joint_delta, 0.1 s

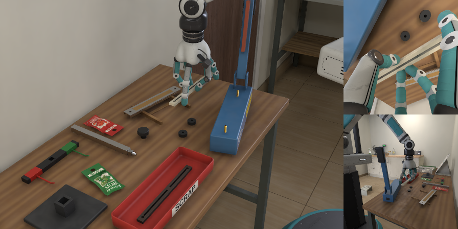R joints -40 40 101 0 39 24, 475 353 122, 0 0 -100, 96 28 0, 16, tips 0 -15 145, 90 -29 145, 9 14 145, -9 13 145, -89 -29 145. Torso joints 730. Base. Camera -346 1079 731, 66 -52 -54, -63 -78 -3

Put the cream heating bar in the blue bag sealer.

R481442606500453444485t500512492i500499499m497491496r505491495l499499500 B500500500
